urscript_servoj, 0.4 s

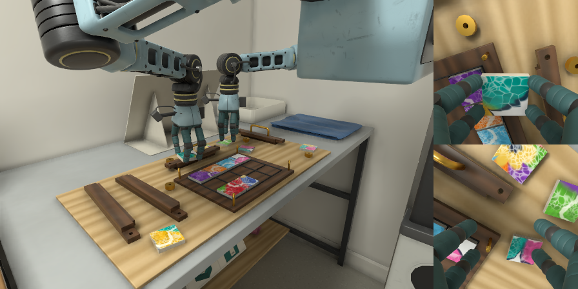R joints 59 35 -78 96 -115 86 -64, 456 -124 76, -1 0 -100, 54 -84 -1, 58, tips 19 -37 131, 19 37 131, -19 37 131, -19 -37 131. L joints 71 30 -95 99 -109 79 54, 430 76 75, 1 0 -100, 95 -31 1, 44, tips 19 30 130, 19 -31 131, -19 -31 131, -19 30 131. Torso joints 760. Base. Camera -76 490 332, 65 -68 -34, -72 -69 -1
servoj([1.0284, 0.6157, -1.3583, 1.6809, -2.0095, 1.5084, -1.1123]) # right
rq_move(123) # right
set_thumb([0.019, -0.037, 0.131]) # right
set_index([0.019, 0.037, 0.131]) # right
set_middle([-0.019, 0.037, 0.131]) # right
set_ring([-0.019, -0.037, 0.131]) # right
servoj([1.2452, 0.5232, -1.6605, 1.7317, -1.9070, 1.3739, 0.9420]) # left
rq_move(154) # left
set_thumb([0.019, 0.030, 0.130]) # left
set_index([0.019, -0.031, 0.131]) # left
set_middle([-0.019, -0.031, 0.131]) # left
set_ring([-0.019, 0.030, 0.131]) # left
set_torso([0.760])
set_base([0.000, 0.000, 0.0000])

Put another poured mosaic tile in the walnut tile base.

servoj([1.0570, 0.6022, -1.2980, 1.4048, -1.9831, 1.4691, -1.0743]) # right
rq_move(122) # right
servoj([1.2638, 0.3079, -1.7609, 1.8464, -1.9376, 1.3859, 0.5372]) # left
rq_move(187) # left
set_thumb([0.019, 0.019, 0.128]) # left
set_index([0.019, -0.011, 0.126]) # left
set_middle([-0.019, -0.011, 0.126]) # left
set_ring([-0.019, 0.012, 0.126]) # left
set_base([0.000, 0.000, -0.0001])
